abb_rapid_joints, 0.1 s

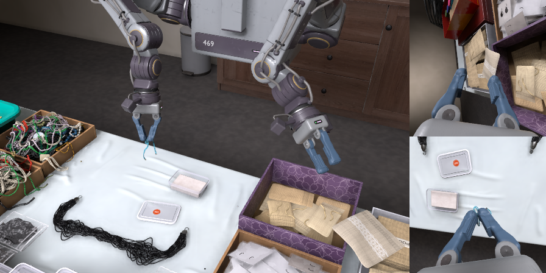R joints 122 23 51 118 49 2 160, 386 -114 136, 29 10 -95, 34 -94 0, 1. L joints 136 4 20 131 69 20 158, 389 334 204, 53 66 -53, -33 -41 -85, 36. Torso joints 412. Base. Camera 1078 405 714, -74 -38 -56, -45 89 -1
T_ROB_R: MoveAbsJ [121.9,23.1,50.8,118.2,48.6,2.3,160.0], vmax, fine, tool0;
T_ROB_R: g_MoveTo 1.4;
T_ROB_L: MoveAbsJ [135.5,3.7,20.2,131.2,69.0,20.0,158.3], vmax, fine, tool0;
T_ROB_L: g_MoveTo 36.0;
Set_torso [412.4];
Set_base [0.0,0.0,0.0];

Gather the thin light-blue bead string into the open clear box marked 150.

T_ROB_R: MoveAbsJ [119.9,13.4,54.7,111.9,49.7,0.0,165.3], vmax, fine, tool0;
T_ROB_R: g_MoveTo 0.0;
T_ROB_L: MoveAbsJ [135.5,3.8,20.2,131.2,69.0,20.0,158.2], vmax, fine, tool0;
Set_base [-0.1,0.0,0.0];
